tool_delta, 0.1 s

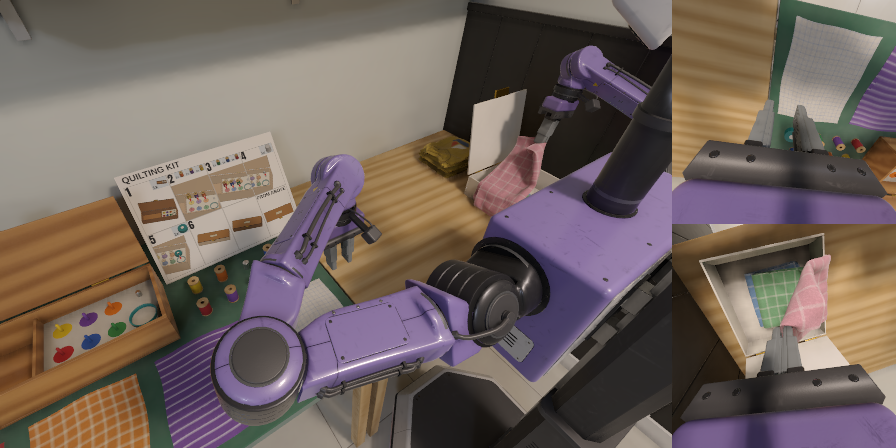R 609 495 915, -17 98 -10, -86 -19 -48, 2. L -4 537 484, 0 100 0, -84 0 -54, 29. Base. Camera 717, -1 67 74, 100 2 0

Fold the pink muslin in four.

R499480511502500499498 L500500500 B500500500
